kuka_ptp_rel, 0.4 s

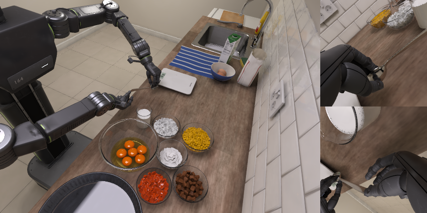R joints 79 20 -96 97 -84 29 -24, 468 166 94, 0 100 3, 4 3 -100, 11, tips 11 31 106, 23 54 104, 4 55 104, -8 34 55, -18 33 50. L joints 81 83 -97 113 68 -27 28, 511 329 53, 18 -17 -97, -94 25 -22, 1, tips 13 -31 105, 20 -45 105, 6 -44 105, -8 -36 47, -18 -35 42. Torso joints 743. Camera 798 -341 664, -22 65 -73, 90 42 10

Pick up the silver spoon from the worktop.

R: PTP_REL {A1 -1.86, A2 0.72, A3 1.49, A4 0.72, A5 1.68, A6 -1.45, A7 -1.66}
R: GRIP(30.9)
R: SET_thumb({thumb_x 0.9, thumb_y -2.0, thumb_z -1.1})
R: SET_index({index_x -2.2, index_y 1.3, index_z 0.9})
L: PTP_REL {A1 -2.08, A2 0.34, A3 1.38, A4 -4.76, A5 34.14, A6 10.44, A7 -42.21}
L: GRIP(0.4)
